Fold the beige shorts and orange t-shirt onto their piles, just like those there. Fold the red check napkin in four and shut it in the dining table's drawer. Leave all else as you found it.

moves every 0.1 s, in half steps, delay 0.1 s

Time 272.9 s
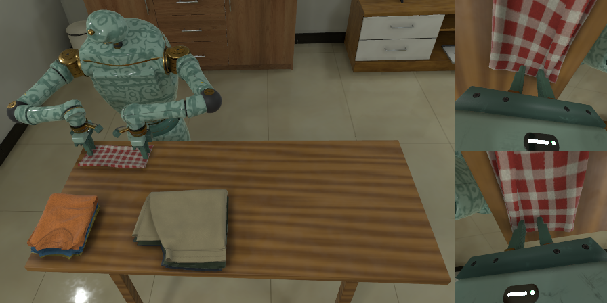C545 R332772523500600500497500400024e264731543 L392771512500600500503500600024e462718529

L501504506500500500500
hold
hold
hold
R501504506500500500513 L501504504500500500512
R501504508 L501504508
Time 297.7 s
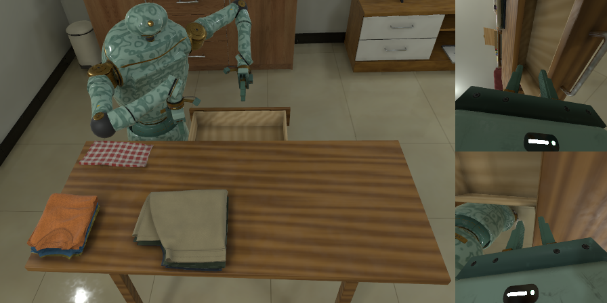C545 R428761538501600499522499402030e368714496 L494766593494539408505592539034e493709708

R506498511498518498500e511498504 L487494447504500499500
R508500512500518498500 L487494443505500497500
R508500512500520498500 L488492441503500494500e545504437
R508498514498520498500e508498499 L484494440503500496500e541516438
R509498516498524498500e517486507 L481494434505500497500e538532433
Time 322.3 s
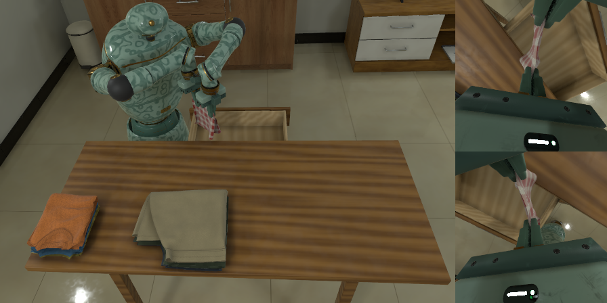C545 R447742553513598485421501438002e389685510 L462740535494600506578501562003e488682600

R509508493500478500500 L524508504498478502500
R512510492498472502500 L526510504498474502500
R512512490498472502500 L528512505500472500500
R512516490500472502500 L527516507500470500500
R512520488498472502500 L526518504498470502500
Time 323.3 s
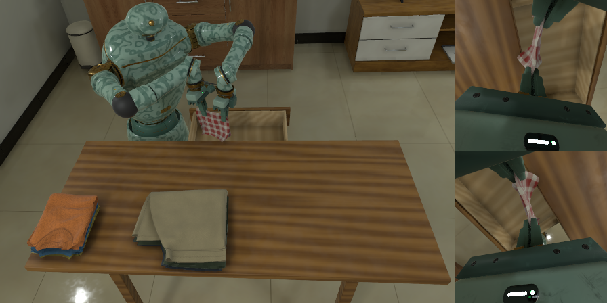C545 R454752547516598490461497408002e390705505 L475751537491600498538505592003e499690608

R507538485496472499500 L511536506498470500500
R504540487498472502500 L511538506498472500500
R504538487498474500500 L509538506498476500500
R502536486498478500500 L505536505498478500500
R500528490498484500500 L504526503498482500500
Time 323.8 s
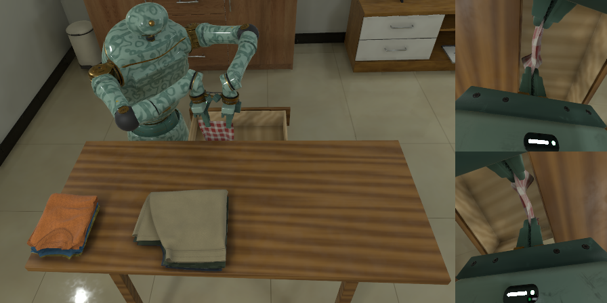C545 R456762542519598492486495401002e388717503 L479761539491599494513507599003e503697611

R501520494500490500500 L502518502500488500500
R500508498500494500500 L502508502
hold
hold
hold
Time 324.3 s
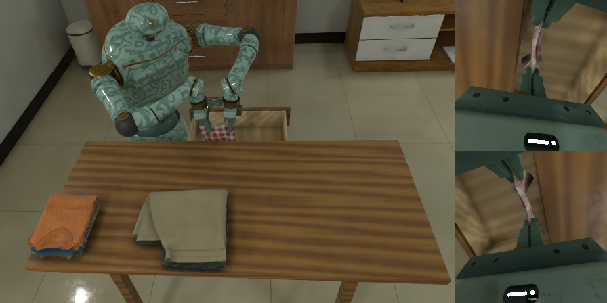C545 R456766541519598494493495400002e387720503 L479765539491599493506507600003e504698611

hold
hold
hold
hold
hold
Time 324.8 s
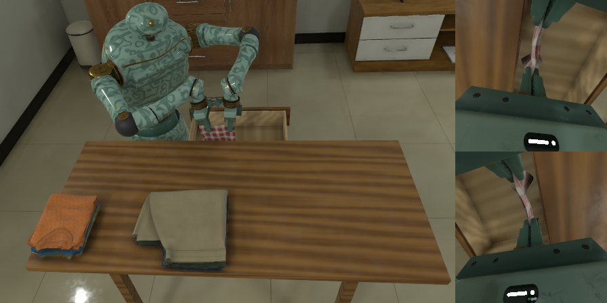C545 R456766541519598493493495400002e387720503 L479765539491599493506507600003e504698611

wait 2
R498508502 L500508502498500500500
R498520500 L500518502
R498530500498500500500 L500528500
R498536500 L500536500498498500500
R498540502498500502500 L500538502
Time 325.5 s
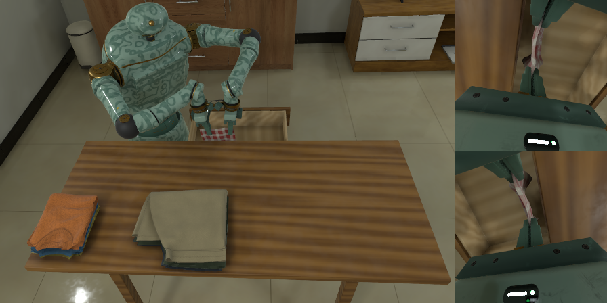C545 R456772541520598493492494400002e386724503 L479771539491599492506508600003e504702611

R499538504 L499536504498500500500
R500530514498500500500e505528509 L500530514
R500524526 L502522527
R502516535 L502514535
R501512539 L501512539
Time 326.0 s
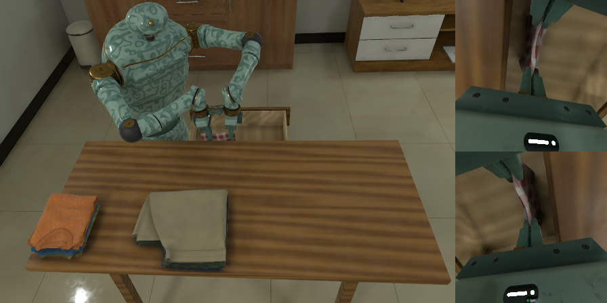C545 R457780545519598492492493401002e388730505 L479779543492599492506509599003e506706613

R501512539 L502514537
R502516535 L502516537
R501518531 L501516533
R501516529 L502514527
R500514524 L500512524
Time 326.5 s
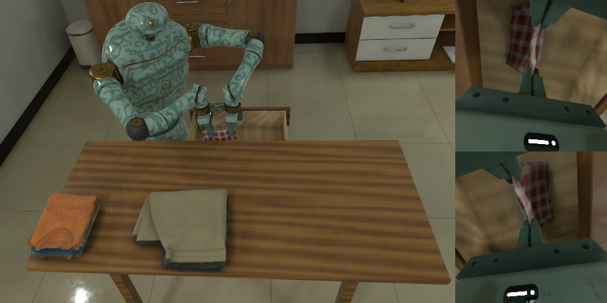C545 R457784554519598492492493401002e393732509 L480783552492599491506509599003e510707620

R501512520 L501510520
R500506512 L500506512
hold
hold
hold
R501504508 L501504508
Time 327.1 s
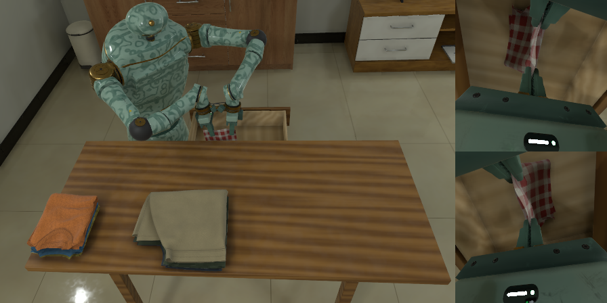C545 R457786558519598492492493401002e395734511 L480785555492599492506509599003e511708623

R501510516 L502510514
R500518522 L500518522
R501522529 L501522529
R501524531 L501524531
R501524529 L501522531
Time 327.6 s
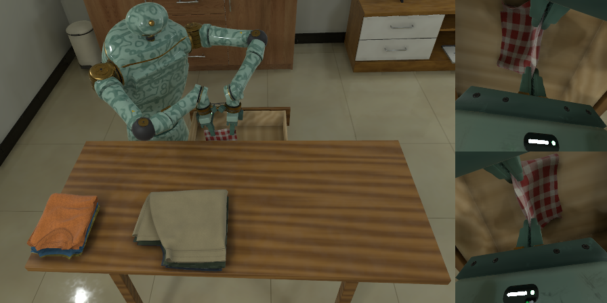C545 R458790562519598492492493401002e397736514 L481789560492599492506509599003e513710627

R501526531 L501524531
R501524529 L501524529
R502522527 L502522527502500500500e504504513
R500520522502498500500 L500518522
R499514518 L499514516
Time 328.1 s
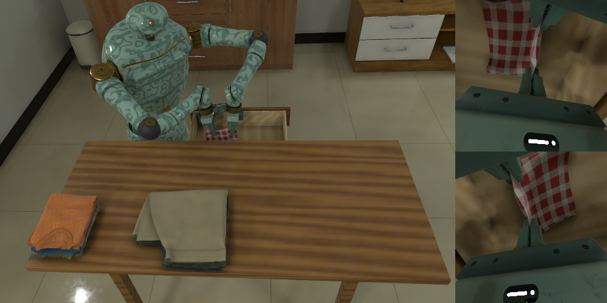C545 R458798571519598492492493401002e401742520 L481797568492599493506508600003e515713632

R500508512 L500510512
R499504506
hold
hold
hold
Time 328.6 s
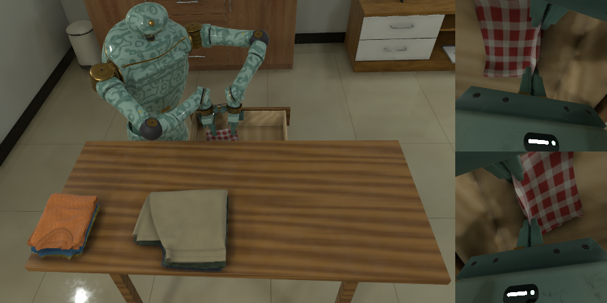C545 R458799573519598493493494400002e401742521 L481799570492599493506508600003e515714633

R500500500500500500523 L500498500502500500523
hold
hold
R500498502
hold
hold
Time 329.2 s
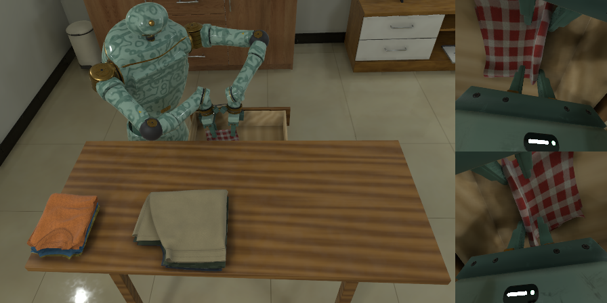C545 R458800573519598493493494400025e401743521 L481798570491599493506507600026e515714633

hold
R499498508504500499500 L499500508504500501500
R499500516510498500500 L499500516508500499500
R502502523514498500500 L502500525512502500500
R502502527516498499500 L503500529516502501500
R501500529516496499500 L502500527516502499500
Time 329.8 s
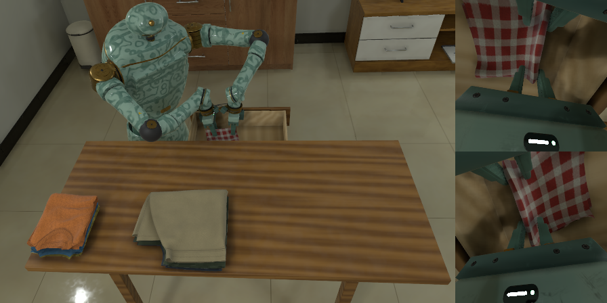C545 R459800576519598501494502400025e401744521 L481799574491600501506500600026e515713633

R500500524514496500500 L500500524516502499500
R501500518512498500500 L501500518512500500500
R500500512508500499500 L502500513508500499500
hold
R500498502
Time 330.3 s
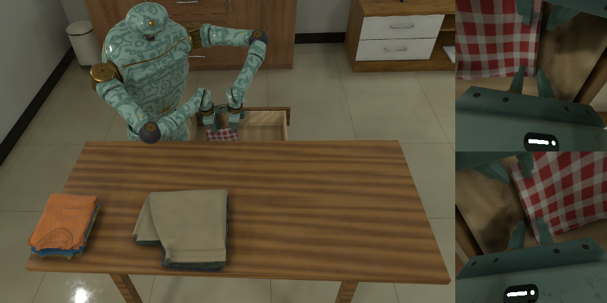C545 R459800581519597512496513401025e399748522 L482799579492599512507488599026e514712631

L498498502
hold
hold
R498502502 L500502500
R498506502 L500506502
R500510502 L500508502
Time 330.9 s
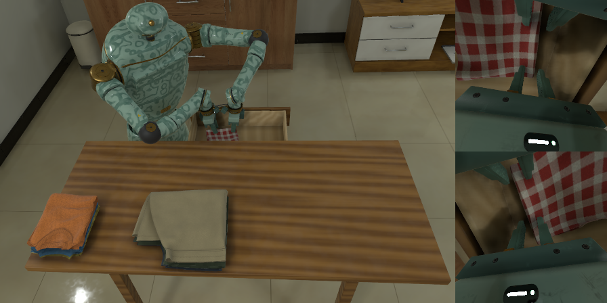C545 R459800582519597512496513401025e399748522 L482799579492599512507488599026e514712631

R500510500 L500508502
R500508500 L500506502
L500504500
R498506502 L500502500
hold
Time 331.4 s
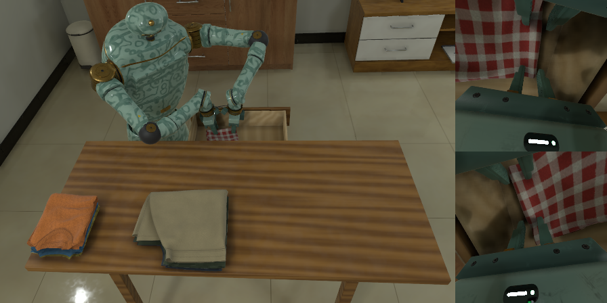C545 R459802582519597512496513401025e399749522 L482801580492599512507488599026e514713631

hold
R500490500e500502500 L500484500
R500472500 L500466500
R500450500500500500500 L498448498498500500500
R498436498498500500500 L499436496496500499500
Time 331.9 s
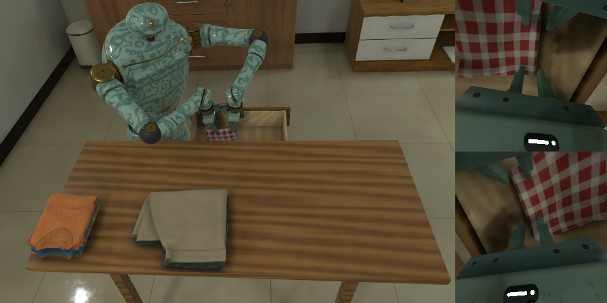C545 R459796582519597512496513401025e400746521 L482795579492599511507489599026e514710632

R500432490494500499500 L500434490496500501500
R498432486494500501500 L499436484494498501500
R499434484494502501500 L497436481494498501500
R499434482492502501500 L497436481494500501500e495462505
R499440482492502501500 L499442482494500499500
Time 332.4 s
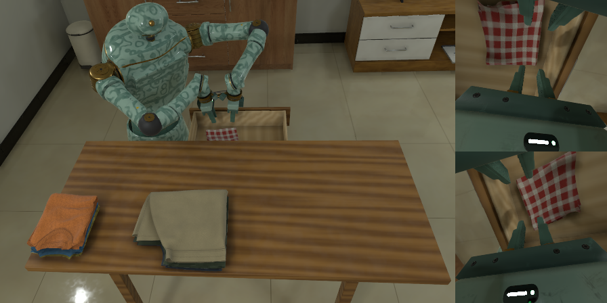C545 R459778577519598505495507400025e403730517 L481777575491599505507495600026e514700635

R497448483494502501500 L499448484492500499500
R499456484494500501500e503464494 L499456484494498501500
R500462488494500499500e503472496 L498464486496498501500
R499478494 L499478492496500499500
R498492498 L498492498
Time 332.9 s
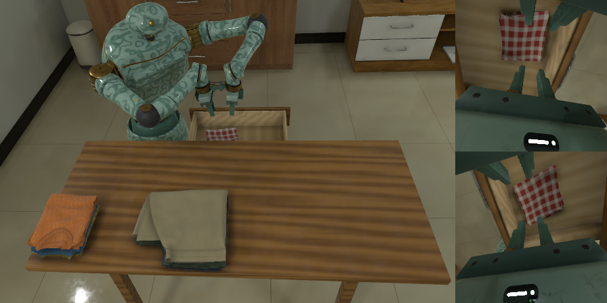C545 R458767573520598500494502400025e404721516 L481766571491600500506501600026e513695636

hold
hold
R494494499500502502540 L505500507492500499514
R488490498501502504540 L510500514484500499500
R480486497503502507539 L515498521476498500500
R476484496503502509500 L518500523470498499500
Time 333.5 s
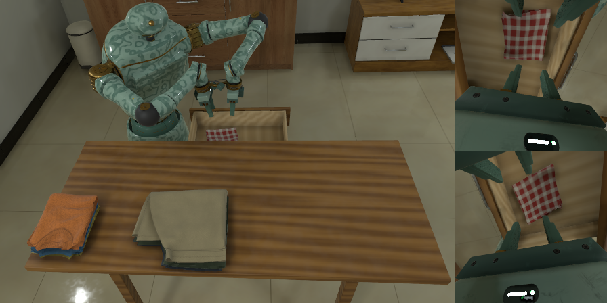C545 R457766573518598500493502400062e403719515 L483766572492599494506507600040e514696641

R473482493502502511500 L518500527468498499500
R471482491503504509500 L517500529468498499500
R471482491503504509500 L517498529466498498500
R469480491503502509500 L517500531466500498500
R467480490502502511500 L515500533468500499500
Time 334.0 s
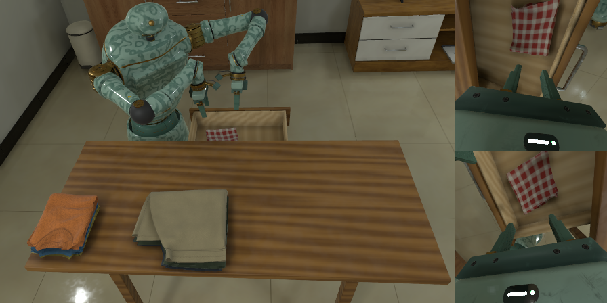C545 R449761570509600503490504401070e399712511 L488767580494592461505539592040e514706672

R467482488502504511500 L515500533468498499500
R468482486503504509500 L514500535467498501500
R466482488503504509500e478488484 L514500537465498500500
R464480486501506506500 L513502541465498500500
R462480483497508504500 L512506547467500501500
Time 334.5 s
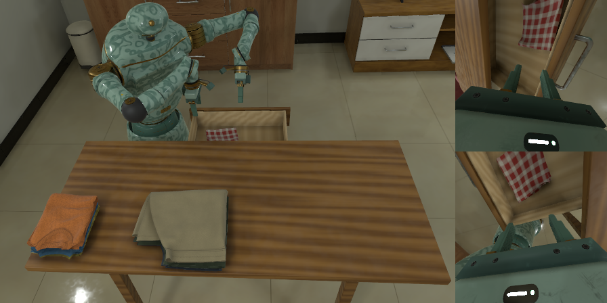C545 R441757567502600505486505401070e395708508 L492767589496577437505563577040e505714695

R461480481498508502500 L512508551467500503500
R459480479498508502500 L511510555467500504500e416516575
R459482479496510501500 L512514551469500503500e420522563
R459482479496510501500 L514518547469498501500
R459484479498510502500 L512526539469498501500
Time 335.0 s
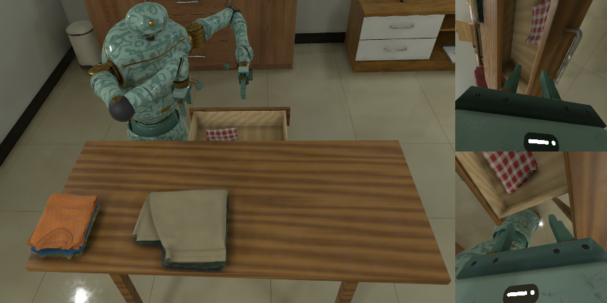C545 R430752561501600502478502402070e385701503 L495770603494554416503584554040e483720717

R457484478498510502500 L504530527469500501500
R467488482498508502500 L496528513478502500500e450566508
R480494488 L491522505488502500500e488522498
R487496492500502502500 L489520502494502501500e525474496
R487496494500504500500 L491522505496502501500e553446489
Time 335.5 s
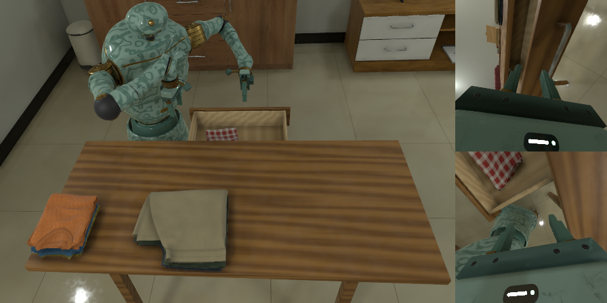C545 R421749556500600500471500404070e375697499 L496778609494533406502594533040e470732722

R485496493500504500500 L493526505e560446482
R485496493500504500500 L493526503496500499500e561454478
R485496493500504500500 L489530502494500501500e569460463
R485494493500504500500 L490534500494500501500e573468454
R483496491500504500500 L492534501494498499500e565482450
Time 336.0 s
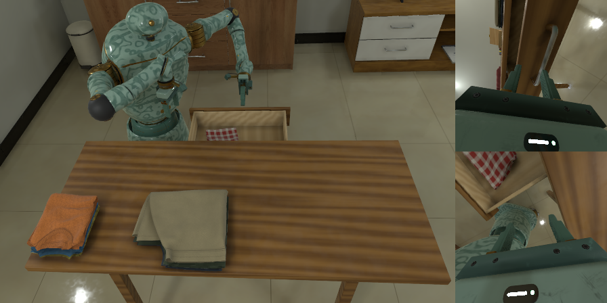C545 R417747554500600500467500406070e370696498 L493786610493529405501596529040e488720713

R483496491500506500500 L492534497494498499500e555496449
R485496493 L492528478496498499500
R489496496500502502500 L491520460
R494498497500502502500 L491514458
R498500500500502500500 L495506471e517512472
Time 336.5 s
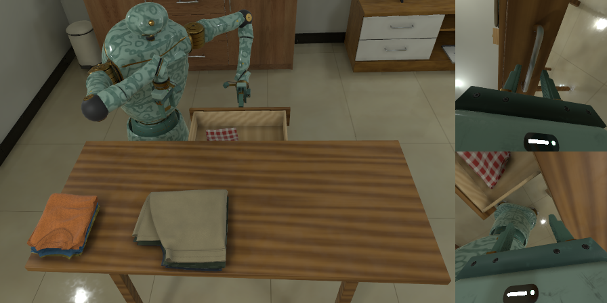C545 R413747552500600500464500407070e366695497 L491794604494526404501597526040e502721698

L496500485
hold
L500498500
hold
R498498500
hold
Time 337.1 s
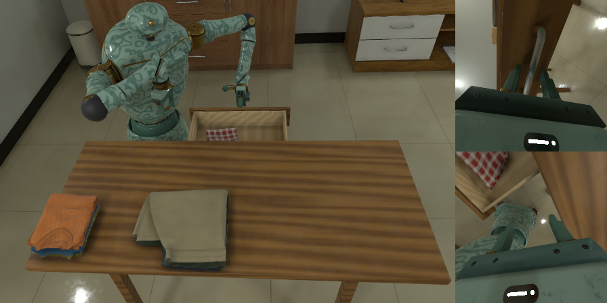C545 R413747552500600500463500407070e366695497 L491794601494526404502597526040e503722697

L500500500500500500460
hold
hold
hold
hold
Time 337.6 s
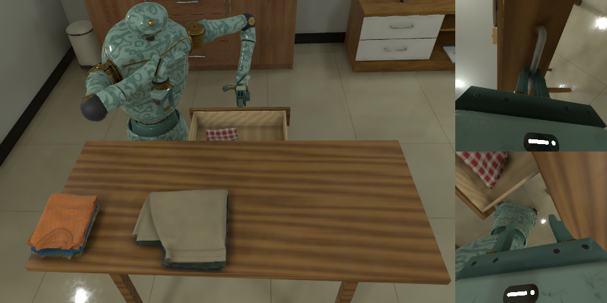C545 R413747552500600500463500407070e365695497 L491794601494526403502597525012e503722697

hold
L497502483
L497502461
L494502438e521524459
L493502424e520534453
L492502415e522534445
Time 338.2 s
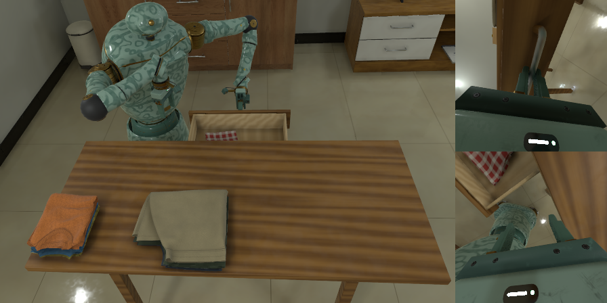C545 R413747552500600500463500407070e365695497 L490794591495526403502597526012e507727689

L493502412
L491502407
L491502407
L491502409
L491504409e514516415
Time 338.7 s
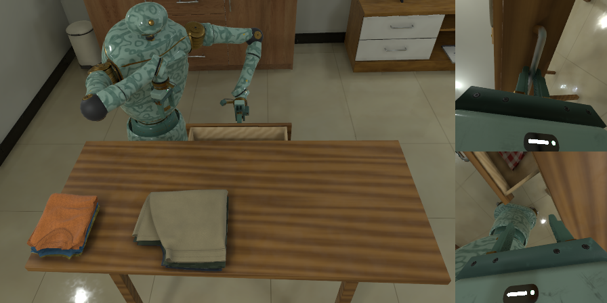C545 R413747552500600500463500407070e365695497 L489794569496526403502597526012e511733674

L491504409
L491504409
L492504417
L492504430
L494504442
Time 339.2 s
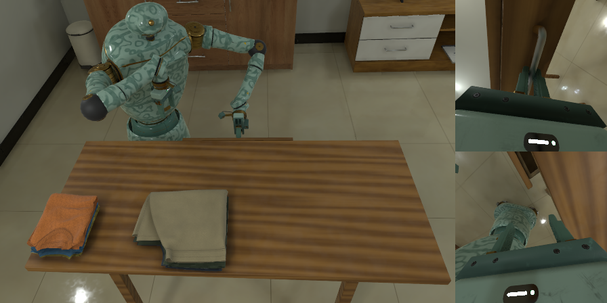C545 R413747552500600500463500407070e366695497 L487794544496525403502597525012e513738649

L494504452
L496504465
L496504475
L497504483
L496506485
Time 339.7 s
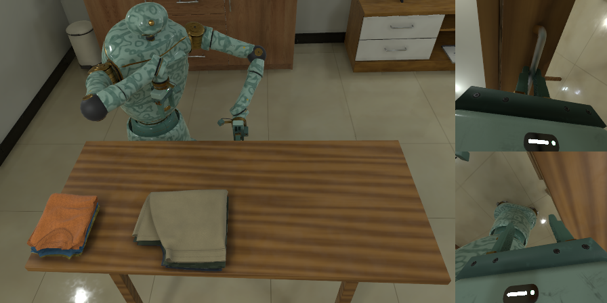C545 R413747552500600500463500407070e365695497 L487793534495525403502597525012e512738641

L498506489
L497506491
hold
hold
hold
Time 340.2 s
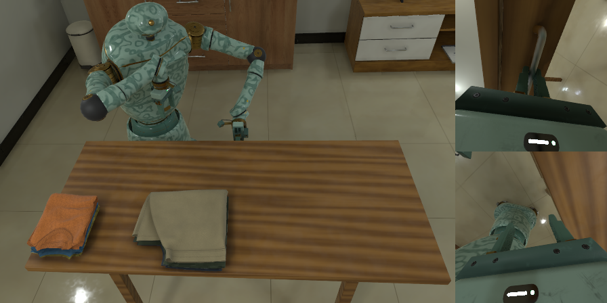C545 R413747552500600500463500407070e365695497 L487793532495525403502597525012e512739640

L497504493502502500500
L497502491
L497502491
R500500500 L497500493
hold
hold
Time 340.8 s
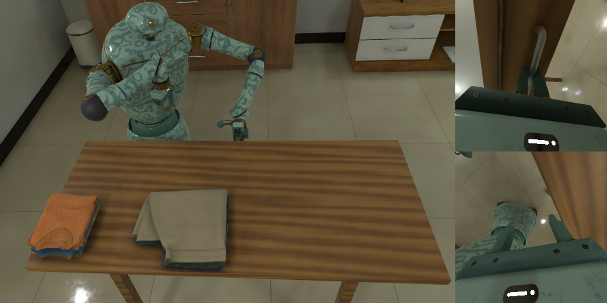C545 R413747552500600500463500407070e366695497 L487793531495525403502597525012e512738639

hold
L499500494502502502534
hold
L499500496
hold
hold
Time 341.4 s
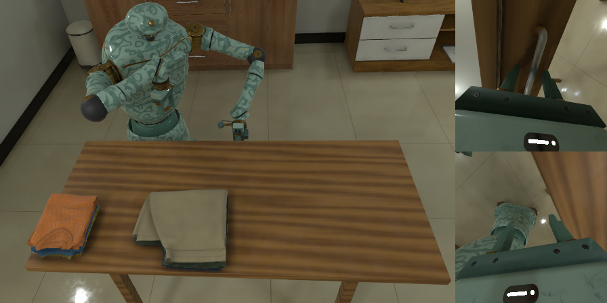C545 R413747552500600500463500407070e365695497 L486794530494526404501597526046e512738638

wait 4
L500498502
hold
hold
hold
R500500500500500500540 L501496518
L503492539
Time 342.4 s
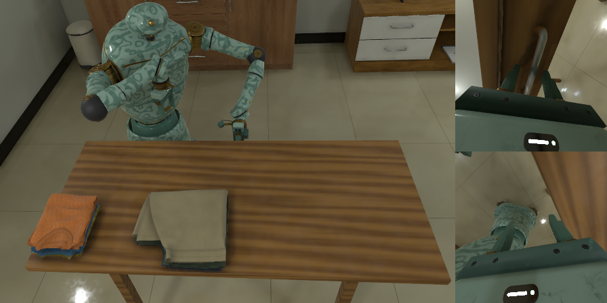C545 R413747552500600500463500407070e366695497 L486793531494526404501597526046e512738640

R500498502 L507486556
L507482566
L506478570502500498500
L506474570504500499500
L509470568506500499500
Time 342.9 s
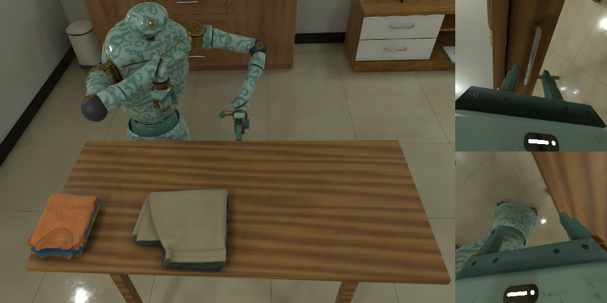C545 R414747552500600500463500407110e366695497 L488790546494527404502596527046e515734653

L509466566506502499500
L509464564508502499500
L512460563508500499500
L511460555506500501500
L509464544506502501500
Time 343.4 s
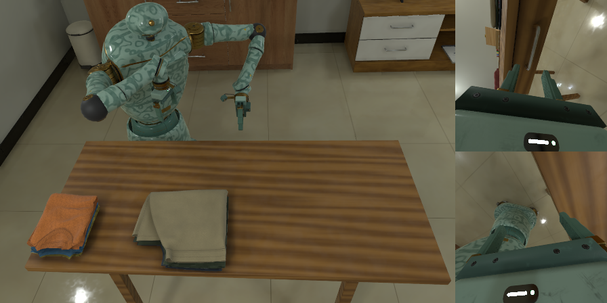C545 R413747552500600500463500407110e366695497 L491781564495534406502594534046e514723673

L507472532506502499500
L505480521
L502488511
hold
hold
